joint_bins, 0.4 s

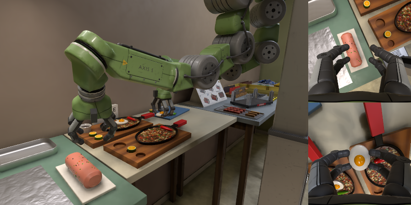R joints -42 -3 53 51 137 124 13, 416 102 75, 0 0 -100, -97 25 0, 39, tips 18 -28 131, 18 27 131, -18 27 131, -18 -27 131. L joints 78 -15 69 51 85 -140 50, 285 552 149, 45 -21 -86, -43 -90 0, 49, tips 18 33 147, 18 -33 147, -18 -33 147, -18 33 146. Torso joints 833. Base. Camera -191 801 365, 67 -70 -23, -72 -69 1

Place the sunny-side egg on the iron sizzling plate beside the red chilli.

88 157 109 110 135 116 122 49 128 128 128 128 128 128 128 128 128 128 128 128 128 128 128 128 128 128 128 100 128 128 128 128 128 128 128 128 128 128 128 128 128 128 128 128
